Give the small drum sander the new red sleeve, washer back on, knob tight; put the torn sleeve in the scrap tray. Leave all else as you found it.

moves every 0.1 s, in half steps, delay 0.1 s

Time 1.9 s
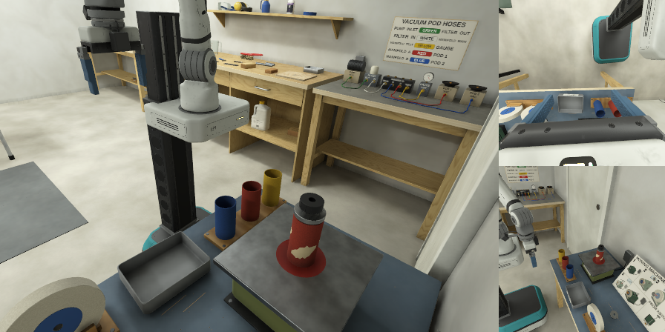C530 R422542413500600501561500579110e447443493

hold
B504500500
B514500500
B523500500
B525500500
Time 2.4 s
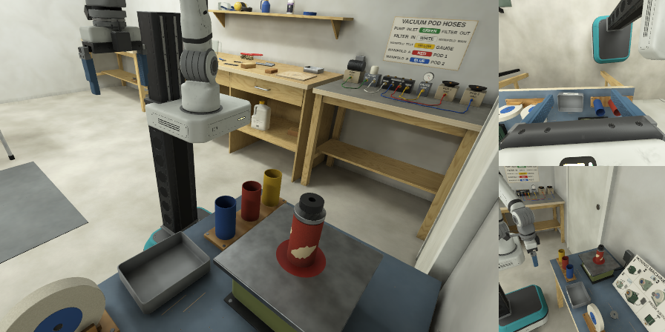C530 R426542410500600501561499579110e451443490

B519500500
hold
hold
hold
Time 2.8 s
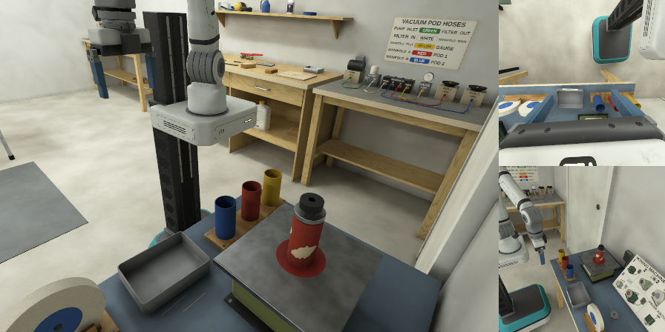C530 R430542407500600501561499579110e455443487

hold
hold
hold
R510500495500502500460
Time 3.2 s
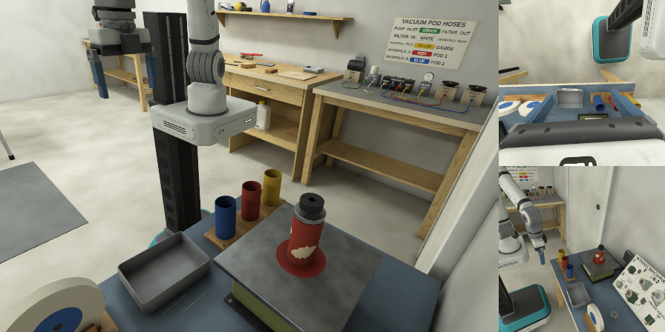C530 R430542407500600501561499579110e455443487

R525502485500504500460
R551506473500508500460
R573510460500510500461
R591512450500512500500
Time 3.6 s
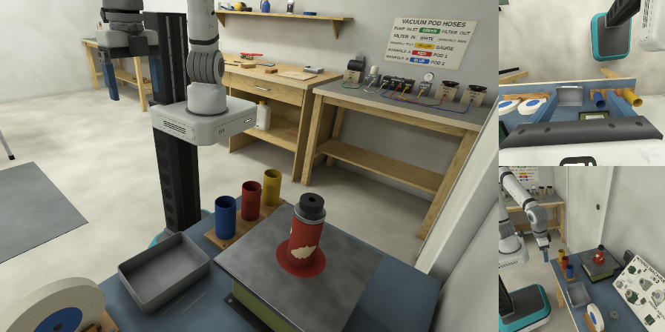C530 R439544402500600501565500576085e456444483

R598512445498514499500
R601512444498516499500
R601512444499516497500
R602512442499514497500
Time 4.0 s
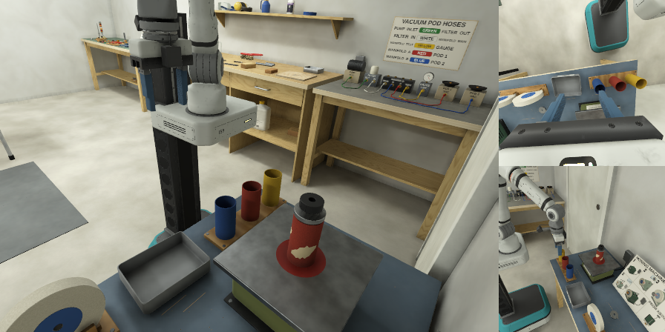C530 R460546390499600501572500569064e460446474

R602512442499514497500
R603512445500516500500
R603512445500516500500
R602512442498516499500
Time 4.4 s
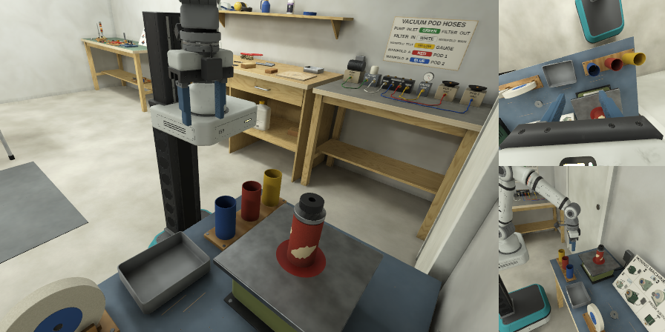C530 R481549379499600501580500561064e467451462

R602512442499516497500
R601512444499514497500
R601512444498514499500
R601512444498514499500
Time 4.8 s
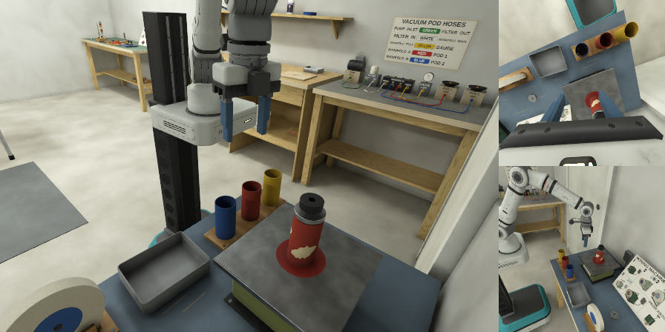C530 R502551367499600500586500552064e477459450

R599512443498514499500
R593512446499514497500
R583510454501512498500
R555506470500508500500
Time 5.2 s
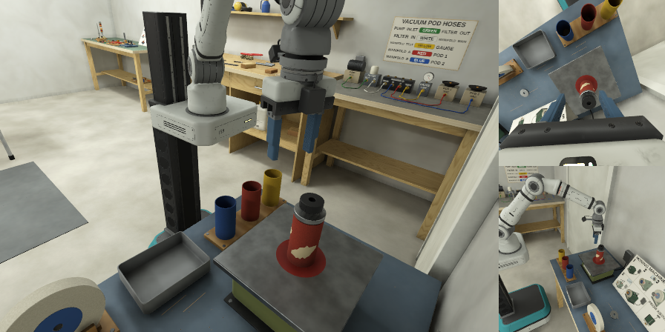C530 R521554356500600501590500543064e487470438

R531504484498506499500
R515500490
R510500495
R508500495
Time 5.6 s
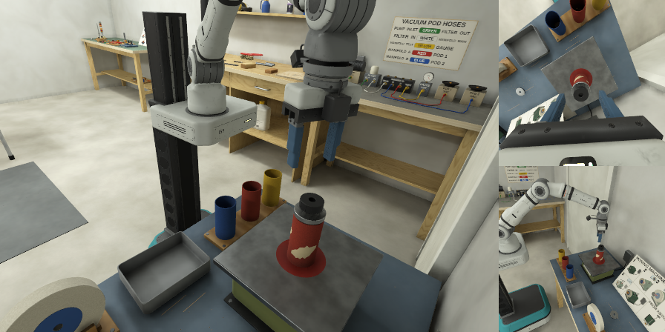C530 R526554353500600500591500540064e490474436

hold
hold
hold
hold
R502516489500540500500
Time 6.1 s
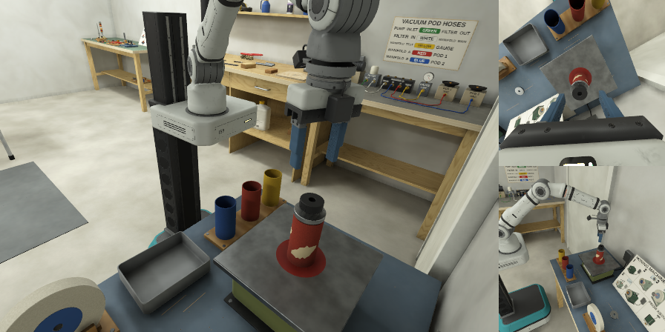C530 R527554353500600500591500541064e490474436

R501534479500578500500
R502544473502602501500
R501542475500608500500
R500536484500610500500
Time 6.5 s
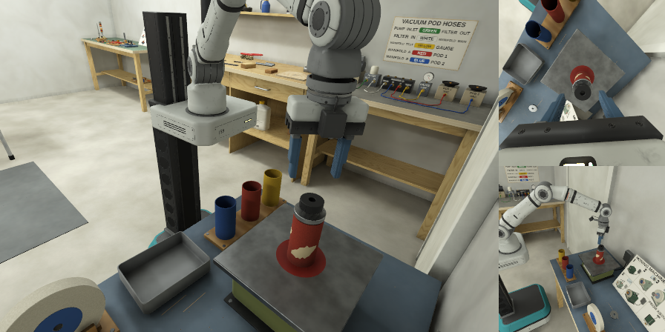C530 R527561349499600500599501487064e491480431

R501532491501612498500
R500528496501612498500
R501526498500612500500
R500524500500610500500
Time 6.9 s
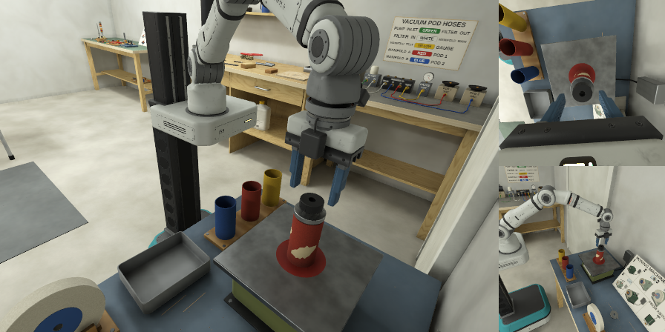C530 R527568347500600501560501420064e492483429

R500522500500610500500
R500522500500608500500
R500522500500608500500
R499514502500608500500
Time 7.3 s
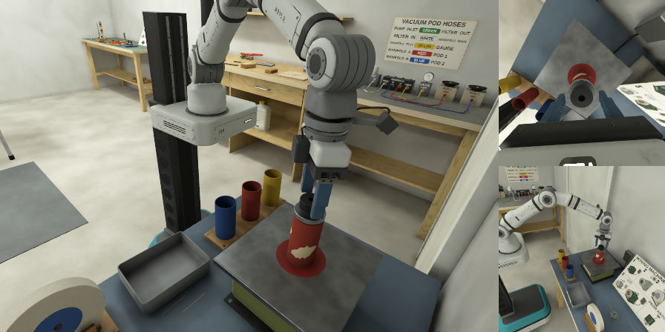C530 R527572347500600501486501401064e492485428

R500504500500606500500
R500498500498592499500
R500500500498572499500
R500500500500540500500
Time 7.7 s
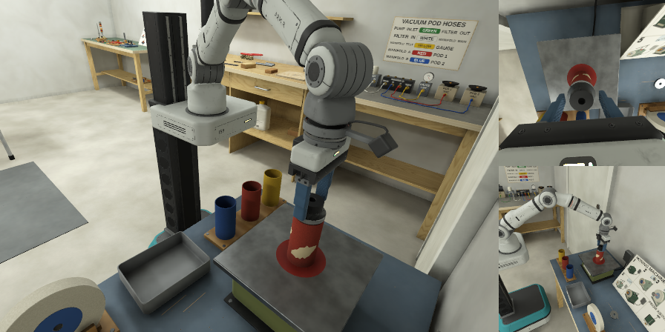C530 R527574347500600500425500434064e492484428

hold
hold
R499500502500500500500
hold
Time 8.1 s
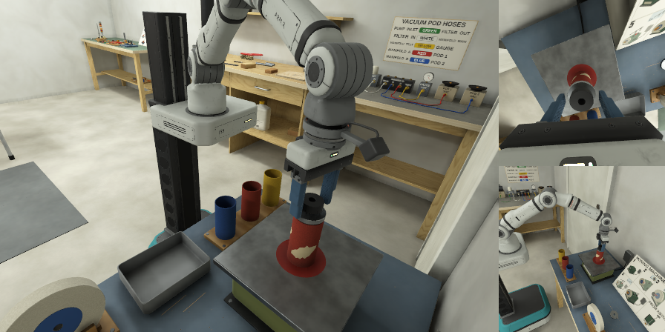C530 R527574347500600500418500443064e492485428

R500498500500500500460
R500500500500500500460
R500500500500498500460
R500502500500498500460
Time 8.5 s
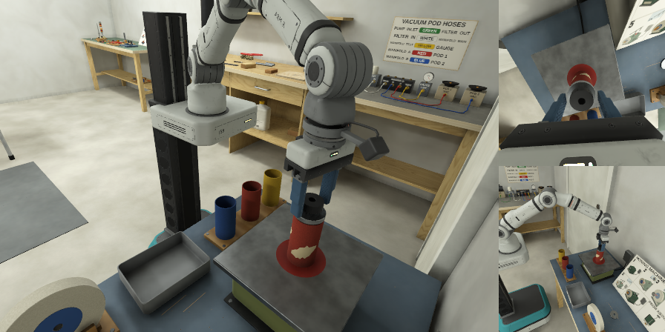C530 R527574347500600500418500443051e492485428

R500500500500492500460
R500500500500454500460
R500500500500410500500
R500500500500388500500
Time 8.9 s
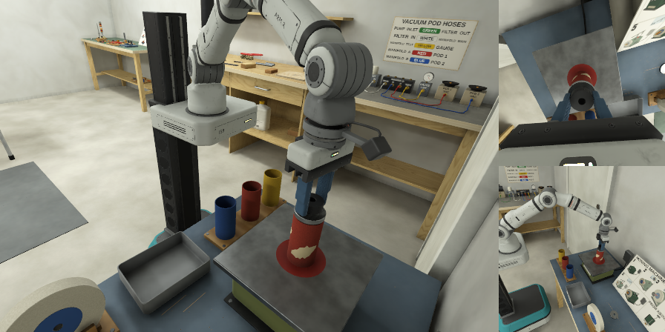C530 R527574347500600500432500426040e492485428

R500500500500384500500
R500500500498382499500
R500500500498382499500
R500500500497384501500
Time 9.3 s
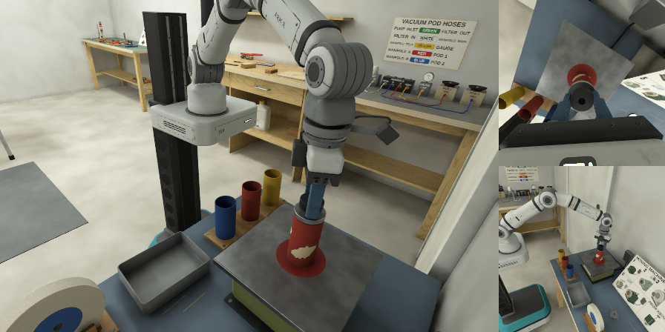C530 R527574347500600501509501400040e492485427

R500500500497384501500
R500500500498382499500
R499500502498382499500
R499500502498382499500
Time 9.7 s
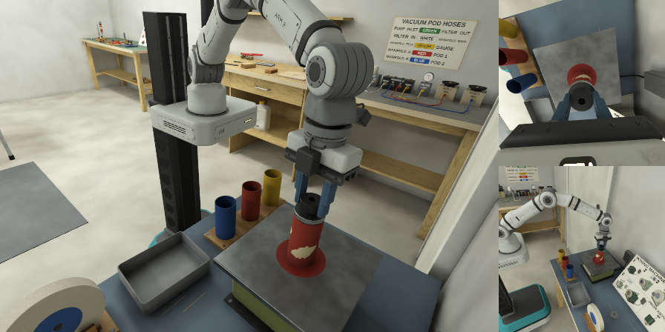C530 R527574347500600500580501440040e493485428

R499498502500384500500
R499498502500384500500
R499498502500382500500
R499498502500382500500
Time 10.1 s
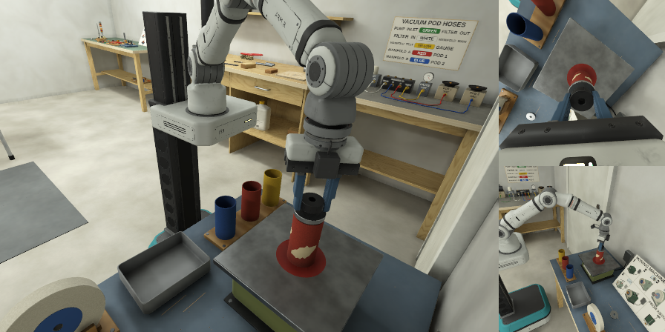C530 R527574347500600500598500519040e492485428

R499498502498384499500
R499498502498384499500
R499498502499382502500
R497498501499382502500
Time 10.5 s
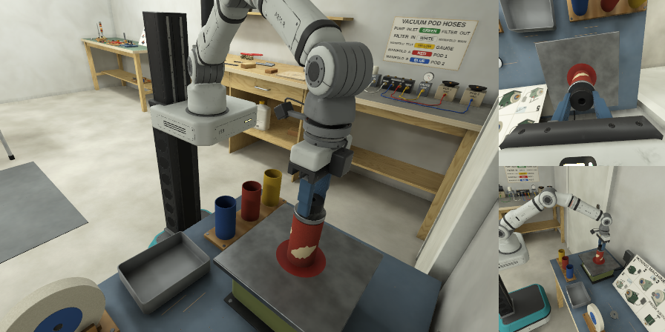C530 R527574347500600500552500586040e492485428

R497498501497384501500
R497498501497384501500
R497498501497382501500
R497498501497382501500
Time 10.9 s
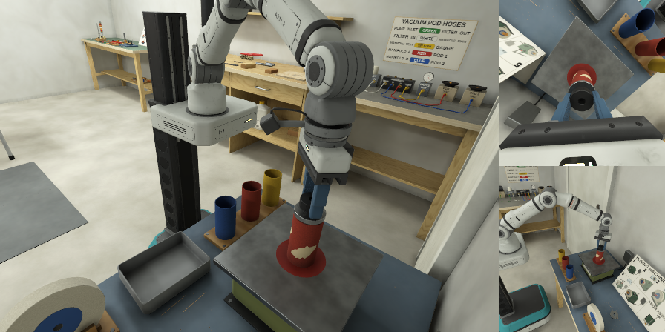C530 R527574347500600501471499596040e492485428

R498498499497382501500
R498498499498384499500
R498498499498384499500
R498498499498382499500
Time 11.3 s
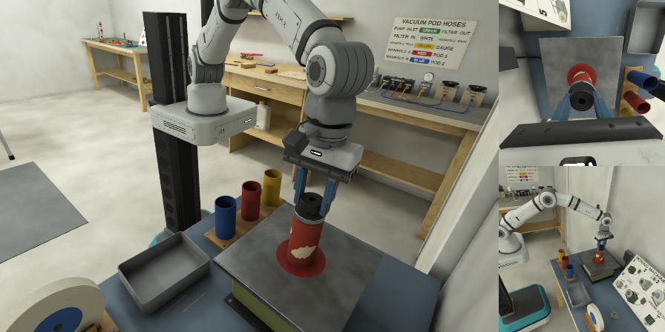C530 R527574347500600501410499543040e493485428

R498498499498390499500
R498498499498430499500
R500498500498472499500
hold
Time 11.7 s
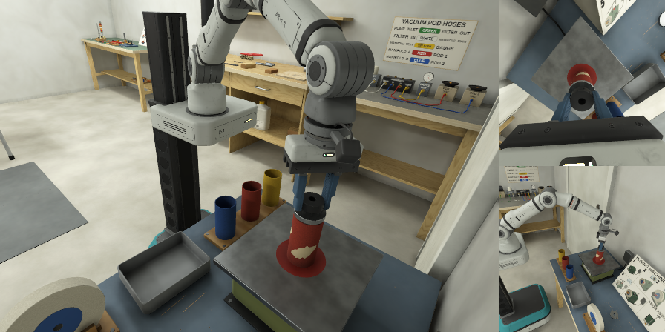C530 R527573347500600501402500482040e492485428

hold
R500498500498500499511
R500498500498508499500
R500498500498548499500
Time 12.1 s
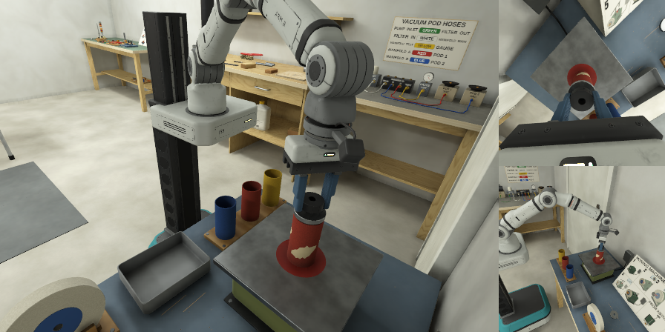C530 R527573347500600500402500481046e492484428

R500500500501590498500
R500500500501612498500
R497500501501616498500
R499500502500618500500
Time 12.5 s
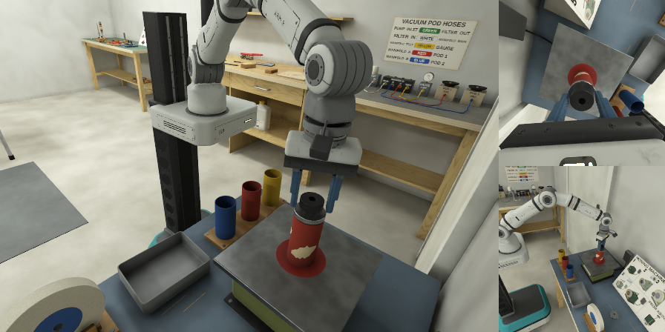C530 R527573347500600500409500542051e492484428

R500500500502618501500
R500500500502616501500
R500500500501616498500
R500500500500616500500
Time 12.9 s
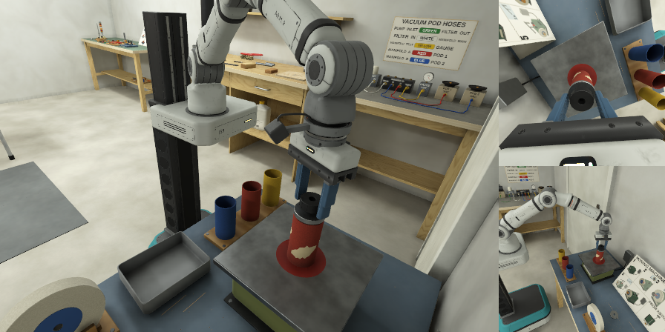C530 R527573347500600500471500596051e492484428

R500500500500616500500
R500500500500616500500
R499500502501618498500
R499498502501618498500
